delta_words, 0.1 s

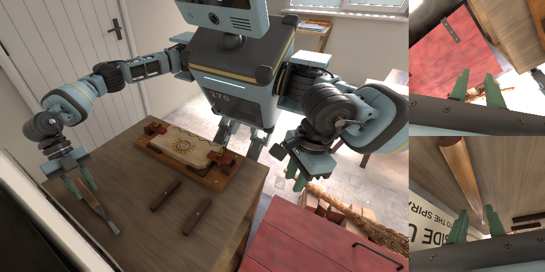R -353 487 339, 41 82 -40, 66 4 75, 32. L 214 400 301, 0 100 0, -16 0 99, 28. Base. Camera 532, -1 64 77, 100 2 0

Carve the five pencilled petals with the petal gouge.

R right 5 down 5 near 4 tipaway 0 L right 0
